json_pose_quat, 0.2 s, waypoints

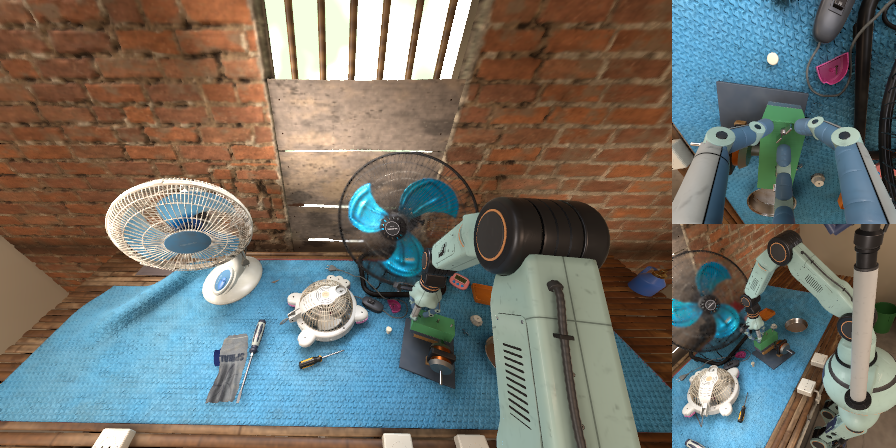R 494 -69 857, 0 0 -100, 74 -67 0, 29, tips 0 -22 147, 20 11 146, -20 11 147. Base. Camera 57 211 1569, 80 1 -60, 1 -100 0
{"arm": {"position": [0.494, -0.069, 0.857], "rotation": [0.001, 0.915, 0.404, 0.000], "gripper": 0.029, "thumb": [0.000, -0.022, 0.147], "index": [0.020, 0.011, 0.146], "middle": [-0.020, 0.011, 0.147]}, "base": [0.000, 0.000, 0.000]}

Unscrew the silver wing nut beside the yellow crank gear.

{"arm": {"position": [0.493, -0.069, 0.857], "rotation": [0.001, 0.947, 0.320, 0.000], "middle": [-0.020, 0.012, 0.146]}}
